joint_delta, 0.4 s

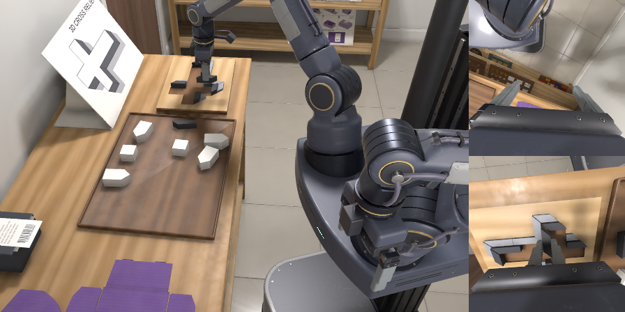R joints 53 30 -8 81 -8 52 -36, 300 -631 68, 0 1 -100, 34 94 0, 16. L joints -34 -26 -17 120 -27 92 20, 230 278 296, 0 0 -100, 0 100 0, 110. Torso joints 464. Base. Camera 534 646 930, -18 -70 -69, -97 26 -1

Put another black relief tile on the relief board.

R504508500501501490498493 B500500500
